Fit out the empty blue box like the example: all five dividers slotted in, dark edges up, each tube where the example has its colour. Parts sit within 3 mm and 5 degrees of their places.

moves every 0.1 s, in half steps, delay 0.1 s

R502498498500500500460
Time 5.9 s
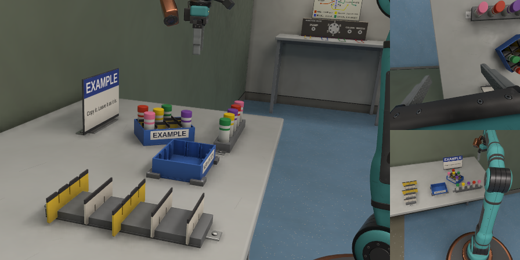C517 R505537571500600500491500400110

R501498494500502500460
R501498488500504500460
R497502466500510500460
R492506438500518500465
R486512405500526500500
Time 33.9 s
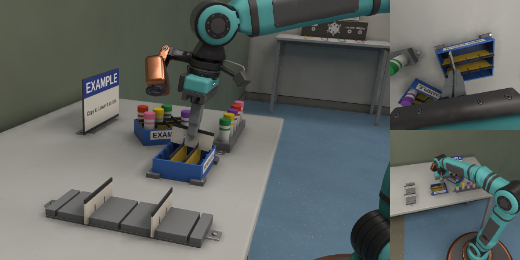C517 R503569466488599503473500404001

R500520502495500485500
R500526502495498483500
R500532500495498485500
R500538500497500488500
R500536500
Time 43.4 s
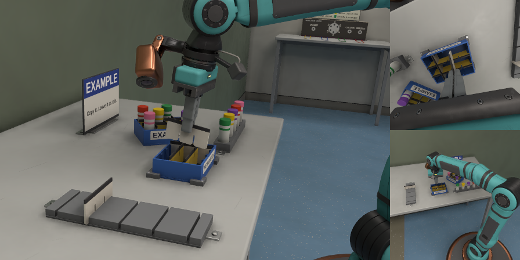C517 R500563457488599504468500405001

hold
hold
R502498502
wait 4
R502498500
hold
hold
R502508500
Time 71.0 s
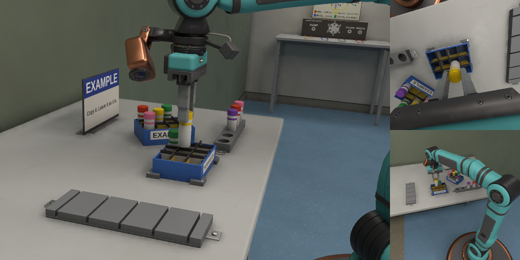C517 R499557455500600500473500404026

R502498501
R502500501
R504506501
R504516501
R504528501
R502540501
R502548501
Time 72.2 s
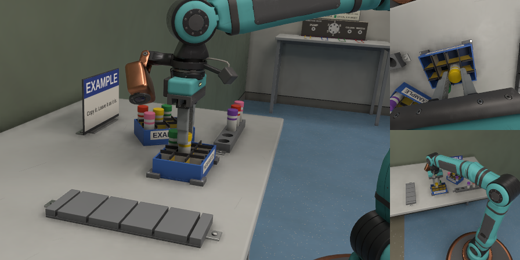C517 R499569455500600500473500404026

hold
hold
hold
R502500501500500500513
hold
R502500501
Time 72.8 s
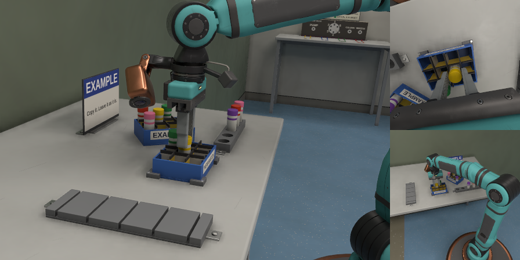C517 R499570455500600501473501404039

hold
R500492500
R500484500
R502470501
R502454501
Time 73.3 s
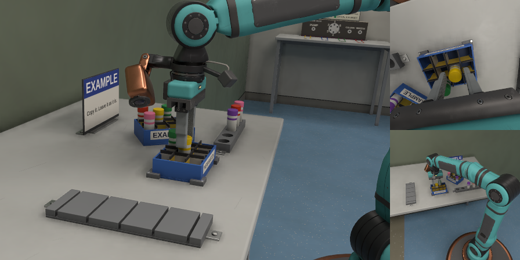C517 R499568455500600501473501404039

R507450510
R513460525
R527478551
R541490580
R554496603
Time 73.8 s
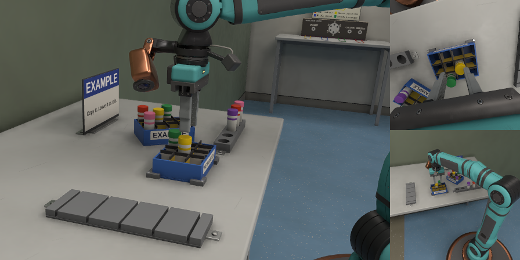C517 R502562461500600500473500404039

R560496618
R564498625
R565498629500500500500
R566498631
R566498631
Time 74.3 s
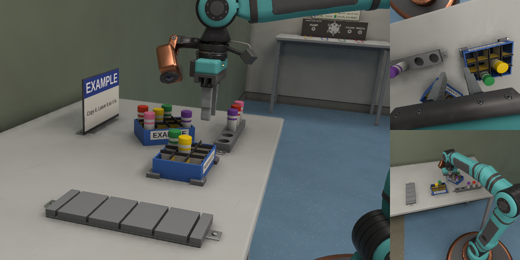C517 R514562485500600499473499404039

R566498631
R565498629
R560500618
R551504602
R540506576
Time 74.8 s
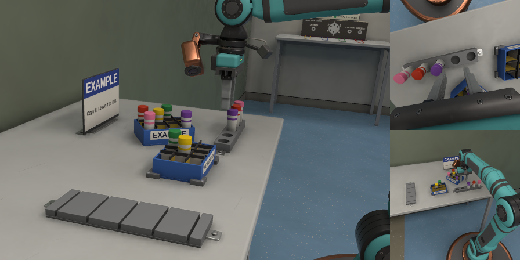C517 R525562508500600499473499404039

R526504549
R513502525
hold
R503500503
hold
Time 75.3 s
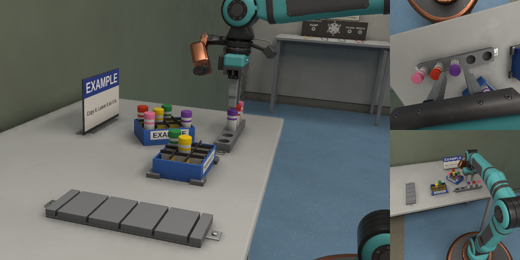C517 R529563516500600500473500404039

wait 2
R500506500
R500514500
R500526500
R502532499
R501530498
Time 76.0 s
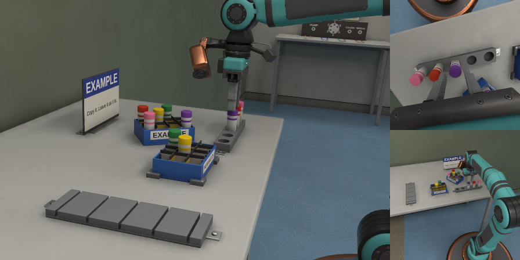C517 R529567516500600500473500404039

R502522499
R502512499
hold
hold
R502498499500500500483
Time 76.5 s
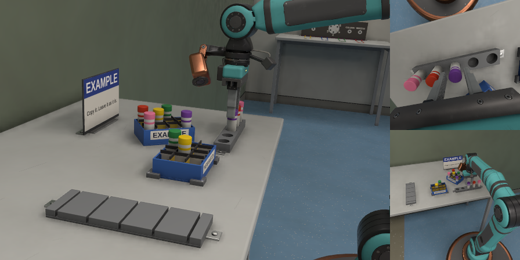C517 R529570516500600500473500404039

hold
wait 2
R502496499
R502490499500500500495
R502476499
R502452499
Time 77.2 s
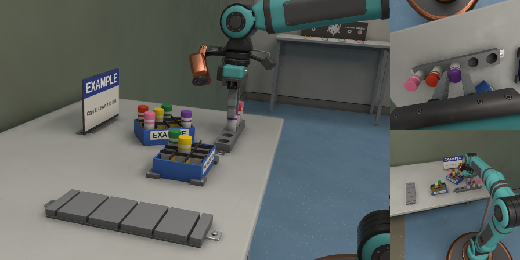C517 R529569516500600500473500404026

R501428498
R497422488
R493430475
R483454449
R473476425
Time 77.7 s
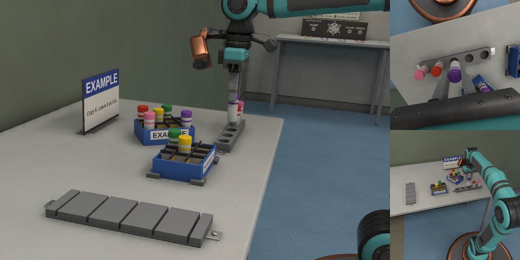C517 R528558515500600500473500404026

R463490398
R456498381
R453498372
R452498368
R452498368
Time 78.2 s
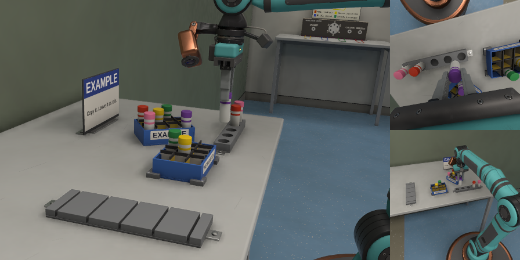C517 R520555494501600501473501404026

R453500372
R460504389
R468506409
R481506439
R490504463
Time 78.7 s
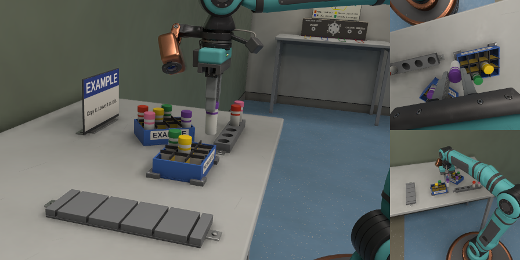C517 R512556471500600501473501404026

R496502485
hold
hold
hold
hold
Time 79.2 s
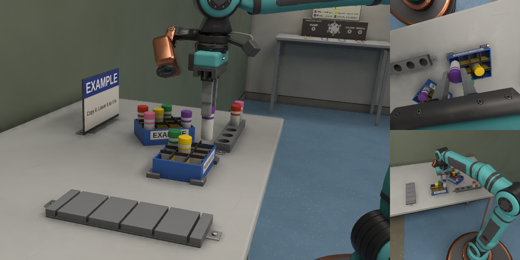C517 R510557468500600500473500404026

R504504501
R504512501
R504524501
R504534501
R502542501
R502548501
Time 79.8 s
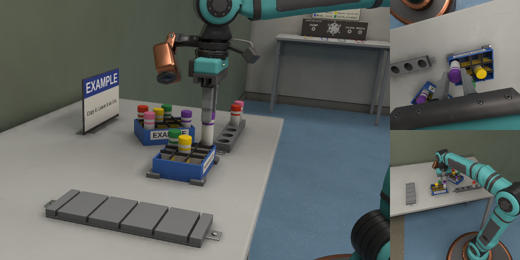C517 R511562468500600500473500404026

R502546501
R502540499
R502528499
R502518499
hold
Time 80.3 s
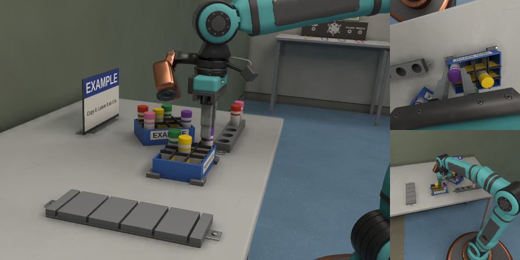C517 R511569468500600500473500404026

hold
hold
R502500499500500500513
hold
hold
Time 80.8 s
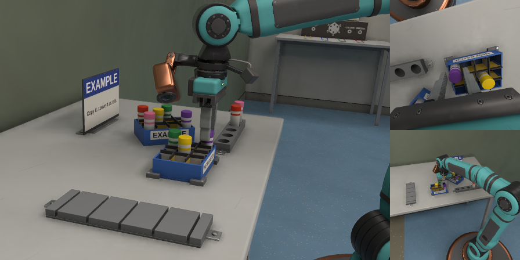C517 R511570468500600500473500404039

hold
R502496501
R502488501
R502476501
R502460501
R504450507
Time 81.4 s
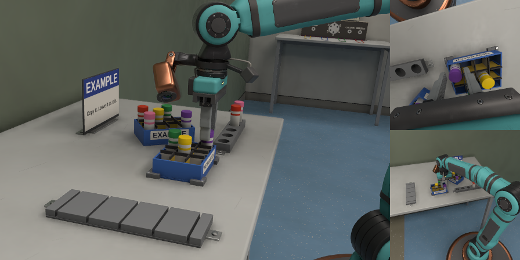C517 R511569468500600500473500404039

R509456524
R518470549
R531486583
R542494611
R549498632
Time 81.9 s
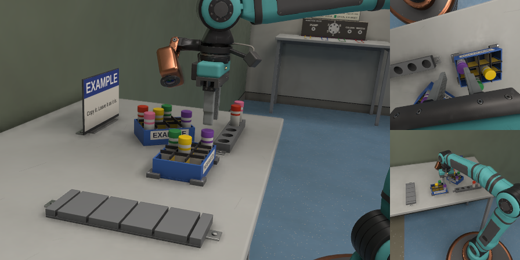C517 R514562476500600500473500404039

R552498641
R553498645
R554498647
R556500646
R555498643
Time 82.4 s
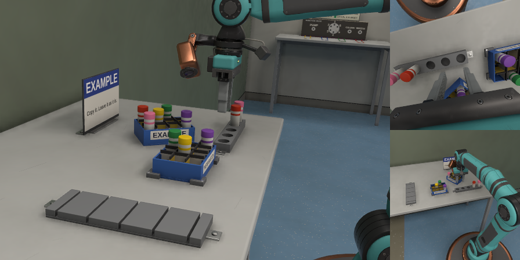C517 R522562501500600499473499404039

R548500628
R541502609
R529506575
R519506545
R510504520
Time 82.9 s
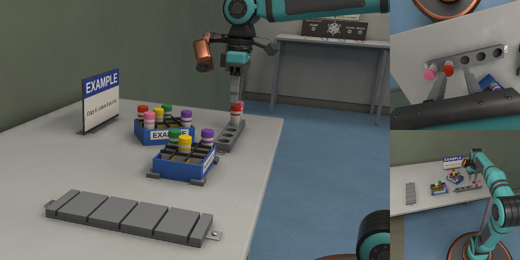C517 R531563526500600499473499404039

hold
hold
hold
hold
R502504499
R500514500
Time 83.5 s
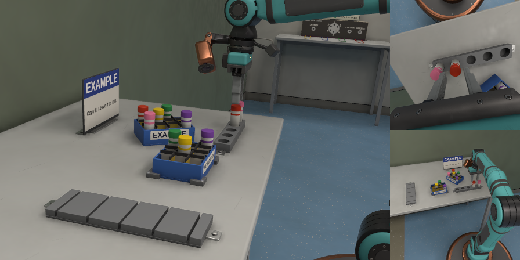C517 R532563528500600500473500404039

R499524498
R499532498
R501530498
R504524499
hold
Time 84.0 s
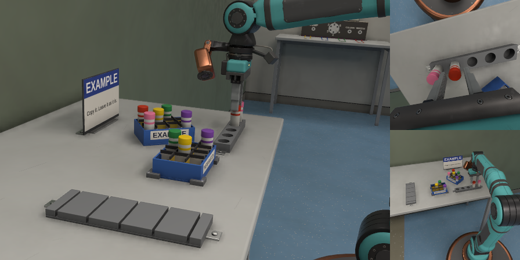C517 R532569528500600500473500404039

hold
hold
R502498499500500500483
hold
hold
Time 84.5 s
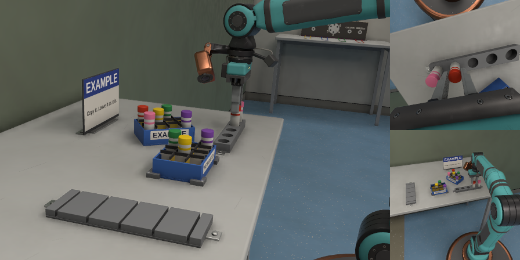C517 R532570528500600500473500404026

hold
R502496499500500500495
R502488499
R502474499
R499444498
R498414494
R490394478
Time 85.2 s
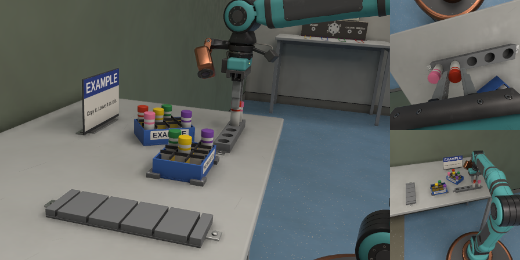C517 R532565528500600500473500404026

R480392458
R463418427
R448446403
R436474383
R431488372
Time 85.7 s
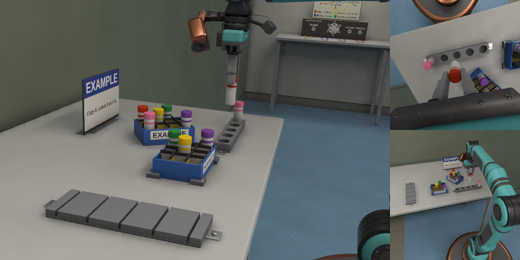C517 R526548516500600501473501404026

R430496368
R429500366
R429500366
R429500366
R429500366
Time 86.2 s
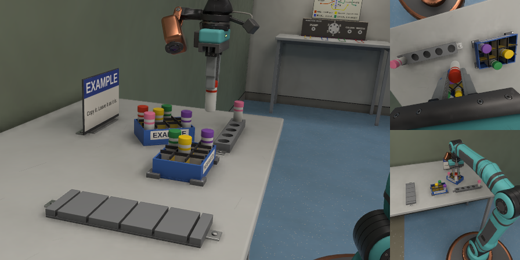C517 R510547488501600501473501404026

R429500366
R428500364
R429500366
R433502373
R439508386
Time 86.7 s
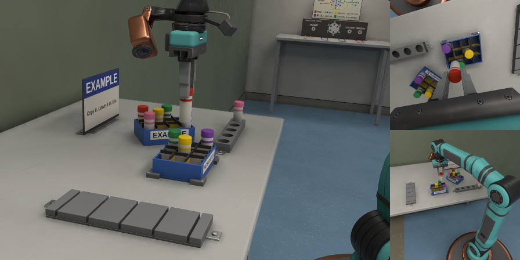C517 R496548462501600501473501404026

R454526411
R468544438
R484552467
R494544487
R499526496
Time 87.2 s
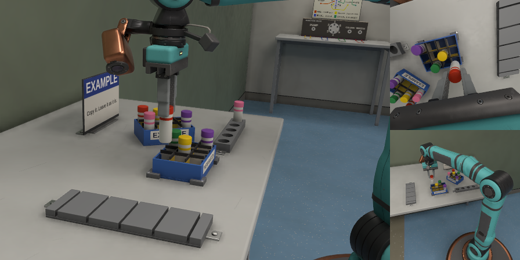C517 R489555450501600500473500404026

hold
hold
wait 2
R502504501
R504510501
R504524501
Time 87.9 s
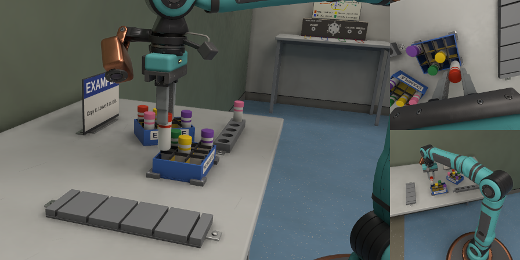C517 R489557450500600500473500404026

R504534501
R502544501
R502548501
R502544501
R502538501
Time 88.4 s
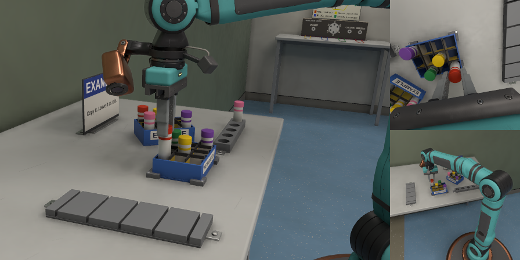C517 R489565450501600500473500404026

R502528499
R502518499
hold
R502502501
hold
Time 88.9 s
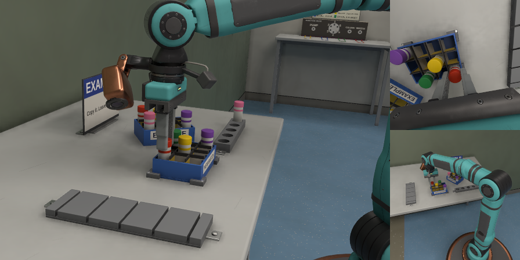C517 R489570450500600500473500404026

hold
R501502502500500500513
hold
hold
hold
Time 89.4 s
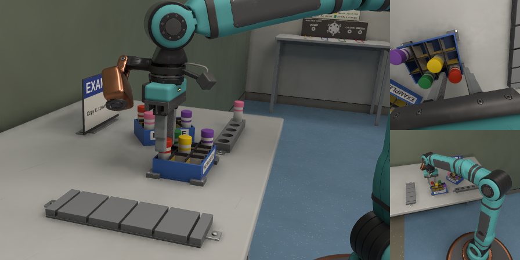C517 R489570450500600500473500404039

R504490501
R502480501
R502466501
R503452503
R510452514
R520464534
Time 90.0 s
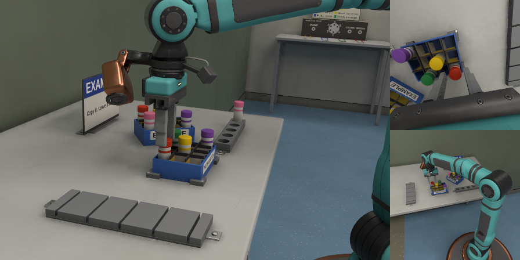C517 R489566450500600500473500404039

R535480565
R550490596
R563494619
R569496632
R572498638
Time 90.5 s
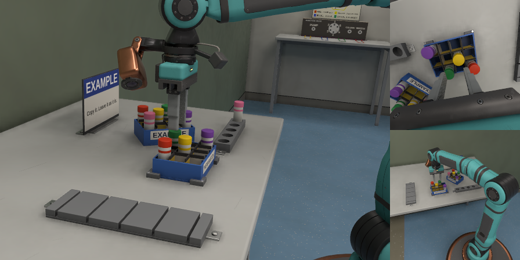C517 R497562465500600500473500404039

R573498639
R575498639
R575498639
R573498639
R573500639
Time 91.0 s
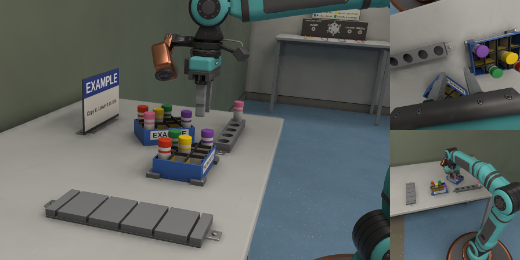C517 R511562492500600499473499404039

R573498639
R575498639
R575498639
R573498639
R568500630
